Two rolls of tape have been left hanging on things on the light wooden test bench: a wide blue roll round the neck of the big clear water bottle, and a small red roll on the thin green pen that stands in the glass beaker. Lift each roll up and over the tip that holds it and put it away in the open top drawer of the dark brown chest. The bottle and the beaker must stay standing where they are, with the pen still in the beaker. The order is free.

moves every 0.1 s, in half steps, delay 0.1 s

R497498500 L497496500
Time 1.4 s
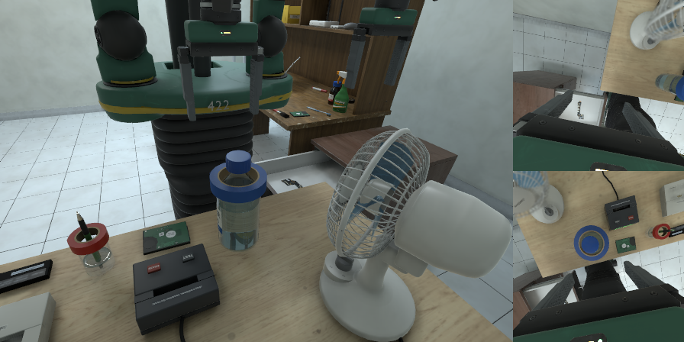C532 R486541367500600500407500463110e431438412 L568534405500600500407500463110e516436456

R491498499 L490498498
R483500493 L479500492
R469502485 L459504481
R454504478 L438508469
R438508469 L421510460
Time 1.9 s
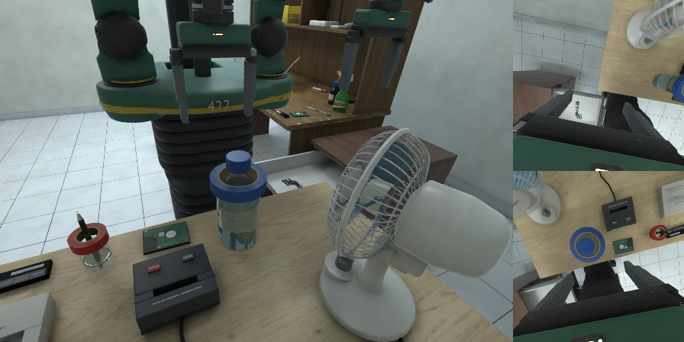C532 R480542364500600500407500463110e430438413 L561535401500600500407500463110e515436456

R425510460 L412512455
R419512458 L407512452
R419516458 L404514453
R422522458 L406514454
R424526459 L407514452
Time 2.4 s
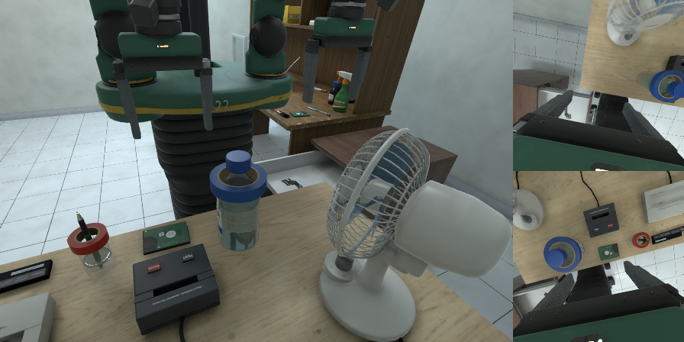C532 R460547353500600500407500463110e426438411 L537539388501600501407501463110e513436454

R425532460 L407514452
R427538461500500500495 L407514452
R429540462 L408516453
R430542464497500500492 L408518453
R433542463 L408522453
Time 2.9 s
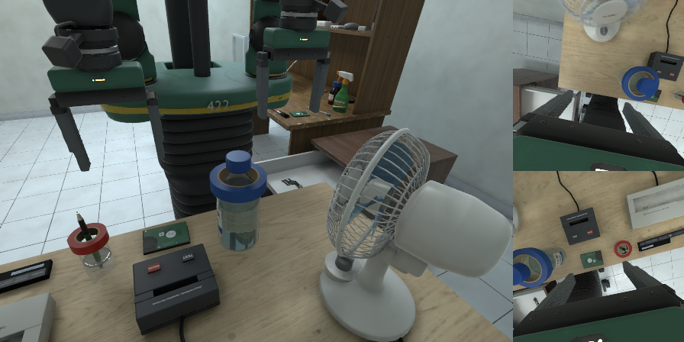C532 R442557343501600501407501463097e426440402 L513544375501600501407501463110e513438444

R435544464499500502492 L409524452
R438540467 L416526456
R446536472499500502497 L424528462
R460526480 L442522472
R472516488 L460514480
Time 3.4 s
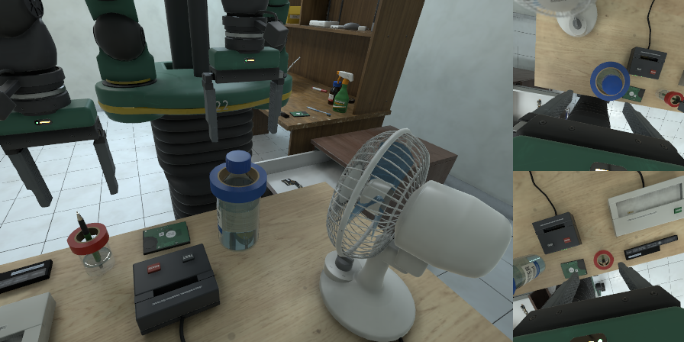C532 R427568334500600501407500463086e424445390 L492552364500600501407501463110e510443429

R486506495 L480508491
R496500502
hold
hold
hold
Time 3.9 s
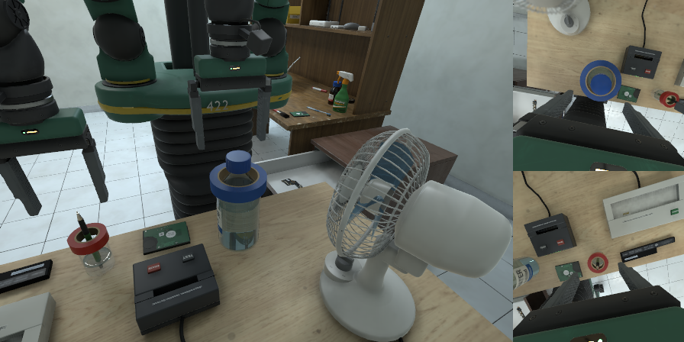C532 R425569333500600500407500463086e423446389 L490553363500600500407500463110e510444427

hold
L500496503
R502494504 L502494504
hold
hold
hold
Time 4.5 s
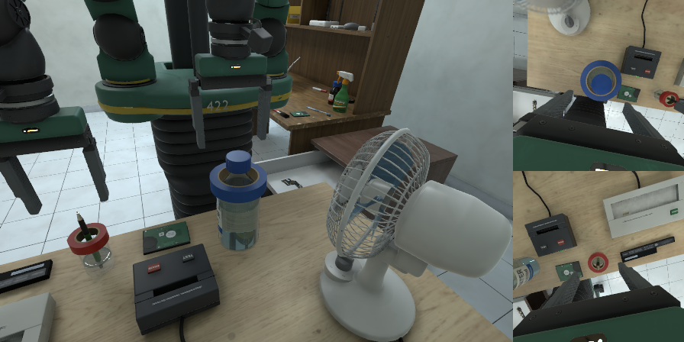C532 R425569333500600500407500463086e423445389 L490553363500600500407500463110e510444427

R500500503 L500500503
R500510503 L500512503
R503526502 L500528503
R503550502498502499500 L503552502
R503568502 L504570501
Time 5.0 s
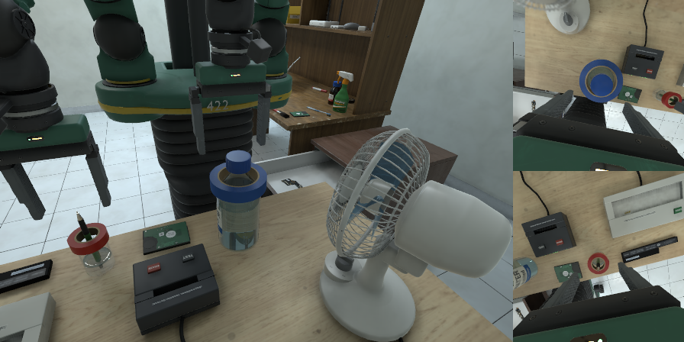C532 R425575333500600500407500463086e424448385 L490559363500600500407500463110e510446424

R502572501 L505568496
R502564501 L506554492
R503546502 L508530489
R502530504 L509512487
R500514503 L507500490
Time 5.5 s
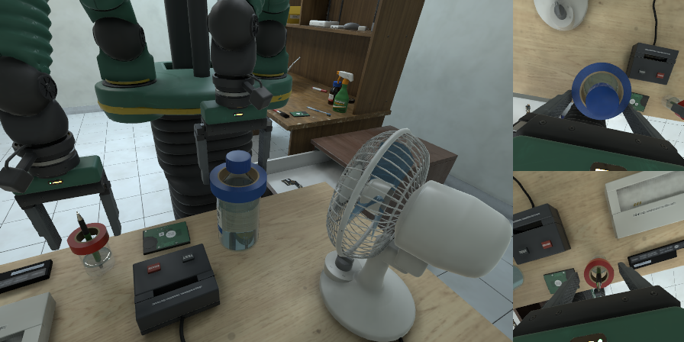C532 R425591333500600500407500464086e424456375 L491572360500600501407500463110e510451416

hold
hold
hold
L500498503
R500496503500500500460 L500498503498500499460
R500496503500500500460 L500498503498500499460
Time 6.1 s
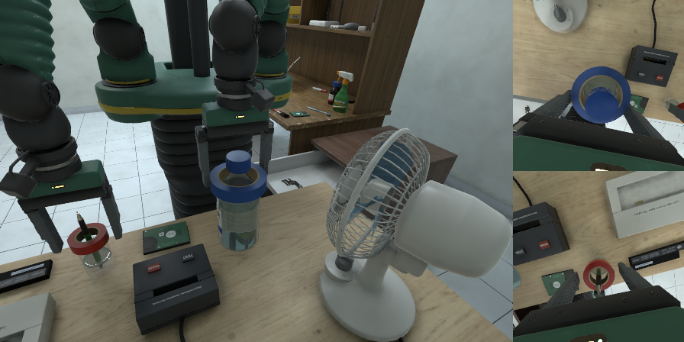C532 R425592333500600500407500464080e424456374 L492572359500600500407500463109e510452416

R500496503500500500460 L500498503500500500490
R500496503500500500460 L500498503500500500490
R502496501500500500490 L500498503500500500490
R502496501500500500490
R502496504500500500490 L500496503
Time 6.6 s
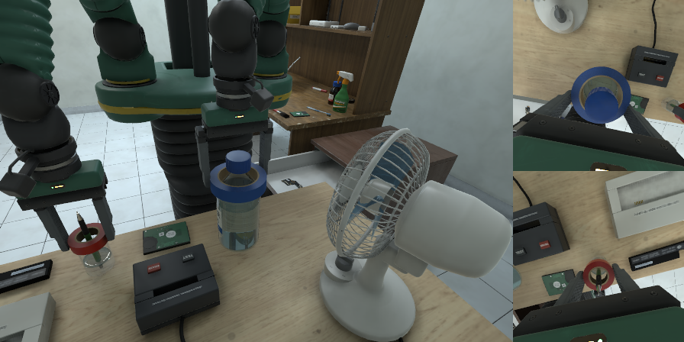C532 R425591333500600500407500464061e424456374 L492572359501600500407501463109e510452416

R501486506 L500488503
R502472504 L500478503
R500452503 L502464504
R500434503 L501454506
R501416506 L499438504
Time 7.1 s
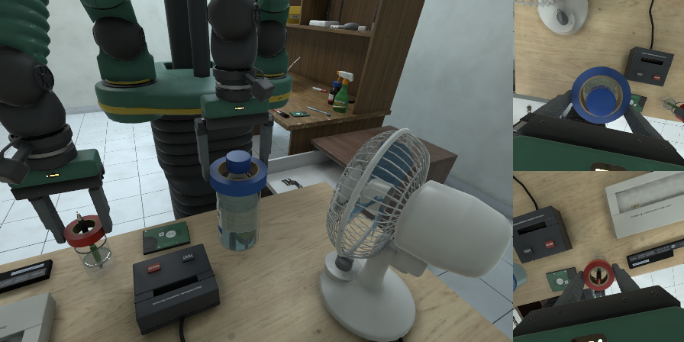C532 R425583333501600500407500464060e424451380 L492565359501600500407500463109e510449419

R504404505 L500426503
R510398507 L503418502
R519398511 L508418506
R539410517 L527426514
R561422525 L546440522
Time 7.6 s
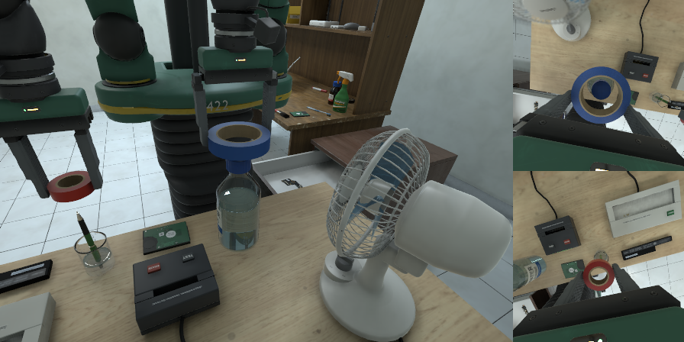C532 R429558335501600499407500464060e423442397 L493546360501600500407500463109e510443429

R576434531 L563462529
R582440536 L570482532
R578448532 L567494530
R565454529 L555496526
R548466522 L538498519500500500500
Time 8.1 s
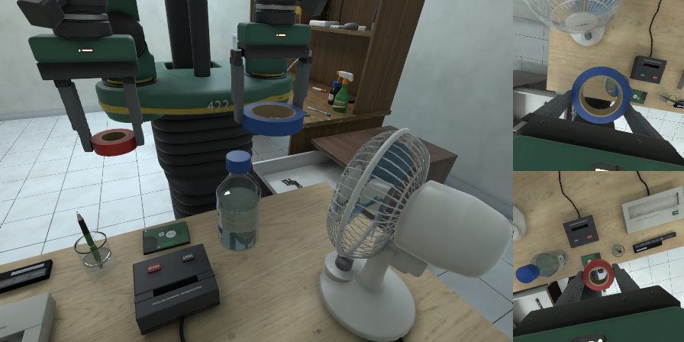C532 R448544343500600500407500464060e425438408 L510541367500600500407500463109e513440438

R531478515 L524496512
R514488508 L511498508
hold
L499496502
R499498502
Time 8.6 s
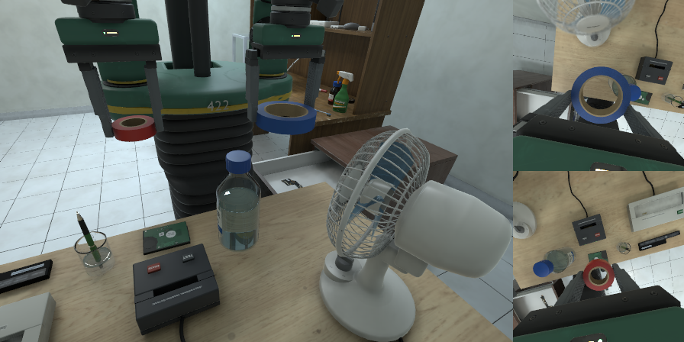C532 R453541345500600500407500464060e425438409 L513541369500600500407500463109e514439440

hold
hold
B500499505
B499494518
B499488536
B499483550
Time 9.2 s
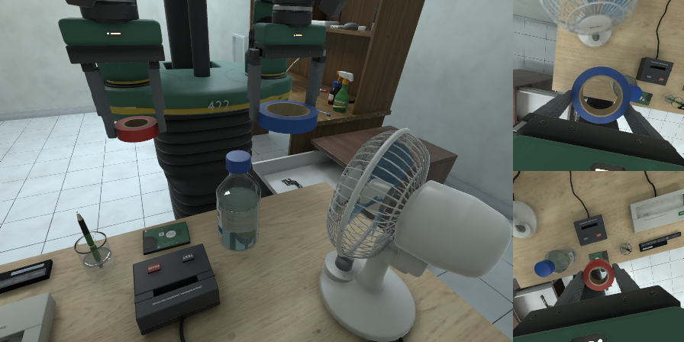C532 R456541344500600500408500460060e425438407 L515541370500600500409500460109e512439442

B499481556
B499482554
B499486544
B499491528
B499497512
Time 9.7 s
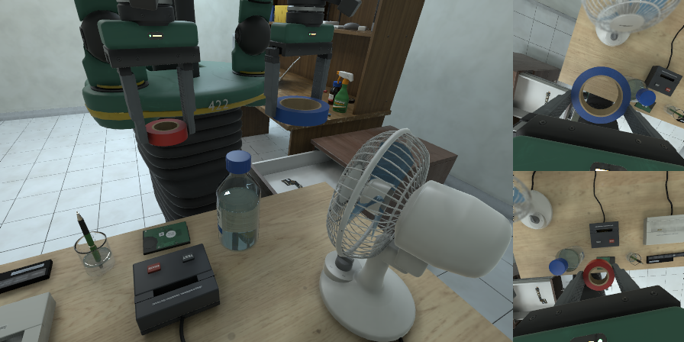C532 R467541342500600500417501444060e427438399 L521541379500600500417500444109e506439449

B499499509
B498499518
B496498529
B495497539
B494495549
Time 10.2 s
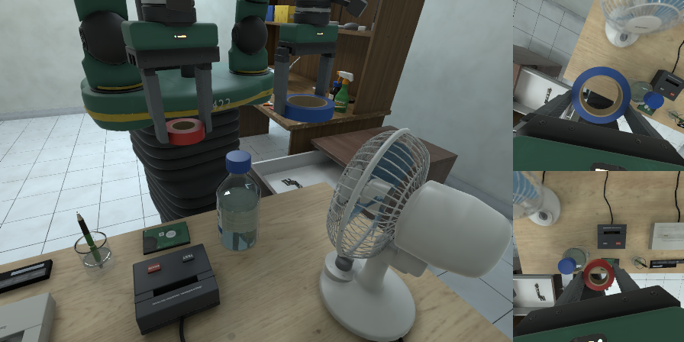C532 R475541345500600500422500438060e430438398 L526541385500600500422500437109e505439455

B493495558
B492495565
B491494570
B491493575
B491493578
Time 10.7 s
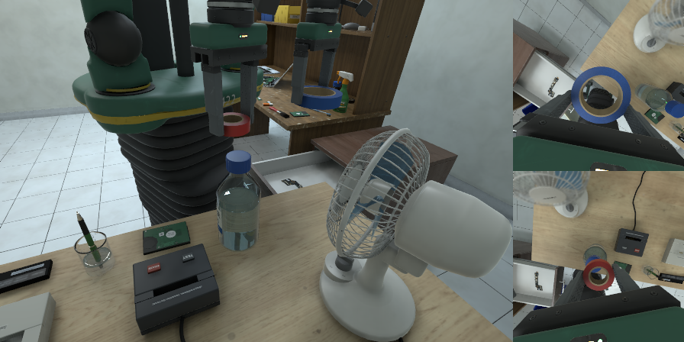C532 R495541356500600500439500421060e439438397 L535541407500600500439500421109e498439470

B491493579
B490494578
B491494575
B491494571
B492494567
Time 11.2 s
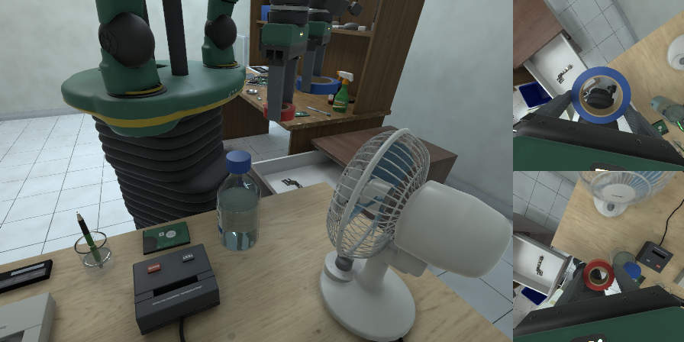C532 R516541375500600500464500407060e450438399 L539541436500600500465500406109e485439486

B493495560
B494496551
B494496542
B496497533
B498498522
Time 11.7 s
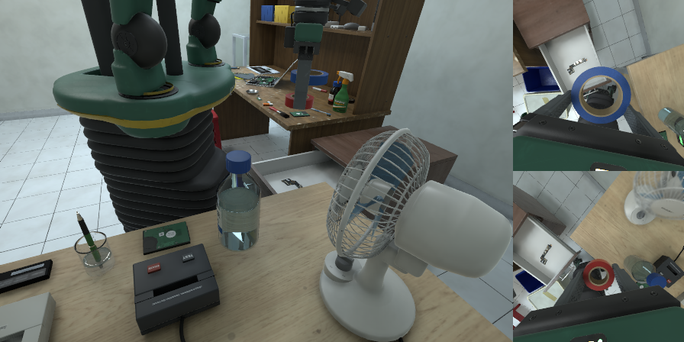C532 R526541392500600500483500401060e457438401 L537541456500600500484500401109e475439493

B499500510
hold
hold
hold
hold
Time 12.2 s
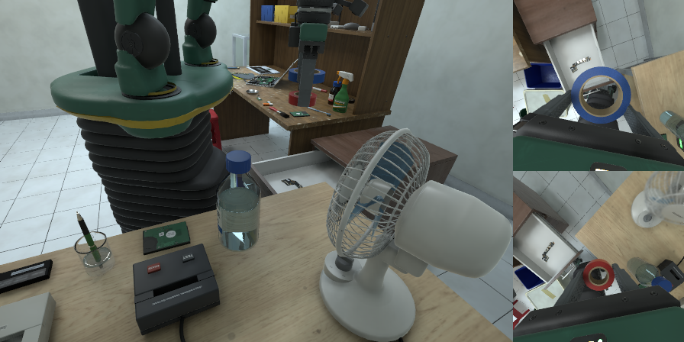C532 R528541394500600500486500401060e457438402 L536541459500600500487500401109e474439494

hold
hold
Re501500488
hold
Re501502484
hold
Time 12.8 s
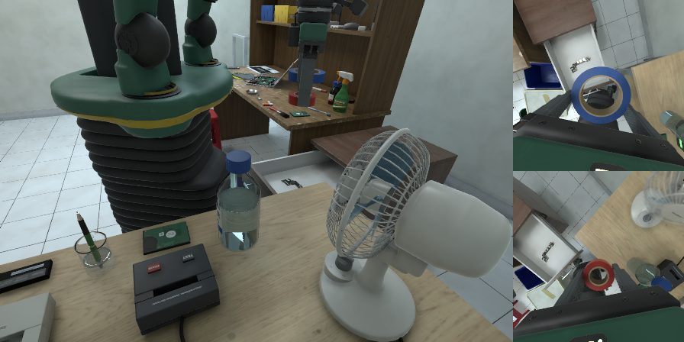C532 R528541394500600500486500401060e457438400 L536541459500600500487500401109e474439494

Re501502484
R498500503 L499498502
R499508512 L503508509
R502522526500498500500 L508522520500498500500
R505542542500496500500e528508488 L518542534
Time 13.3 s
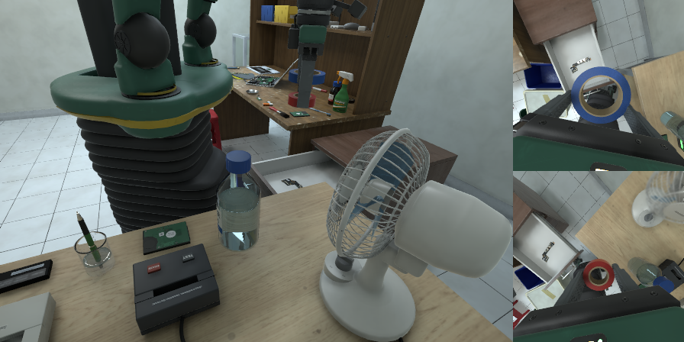C532 R528544396500600500486500401060e459439397 L537544460500600500487500401109e476440494

R507558556500496500500 L526558547500496500500
R510570566501496498500 L532570556500494500500
R510576573501494498500 L534576560500494497500
R509576575500494497500 L533578562500496497500
R508576576500494497500 L533578562501496498500
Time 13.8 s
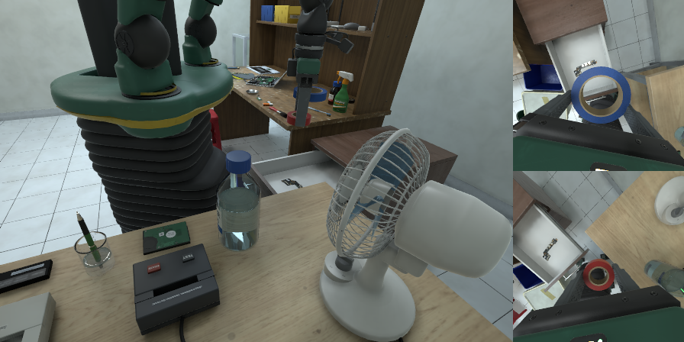C532 R531563413500600500491500400060e473444396 L545563474500600500491500400109e488445496

R508578576 L533578562501494498500
R509578575501496498500 L534578563500494497500
R510578573501494498500 L534578563500494497500
R510578573501494498500 L535578561501494498500
R509578575500494497500 L534578560
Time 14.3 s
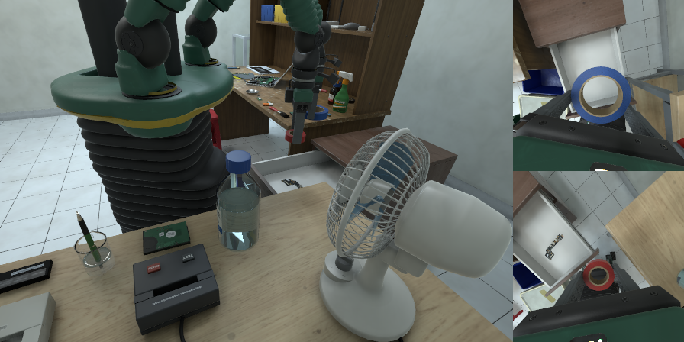C532 R533584433499600500495500400060e491456405 L555585490500600500496500400109e505456500

R510578573500494497500 L534578560501496498500
R510578573500494497500 L534578560500494497500
R509578572501496498500 L534578560500494497500
R510578570501496498500e540576555 L533580557500494497500
R510580566501496498500e536582554 L531582553501496498500
